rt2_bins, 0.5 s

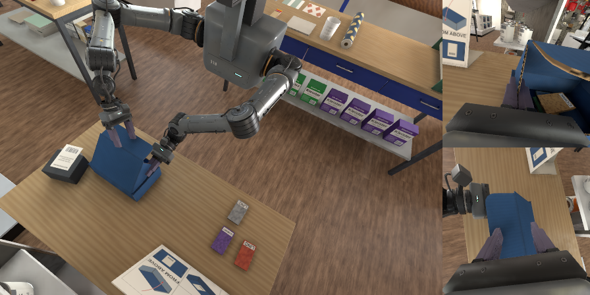R 608 -131 227, 29 46 -84, 94 0 33, 60. L 633 -26 110, 97 0 -24, -1 -100 -1, 6. Base. Camera 853 360 944, -51 -20 -84, -53 84 12

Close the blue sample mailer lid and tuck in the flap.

0 144 128 97 130 135 128 92 128 128 128 128 128 128 255 128 128 128
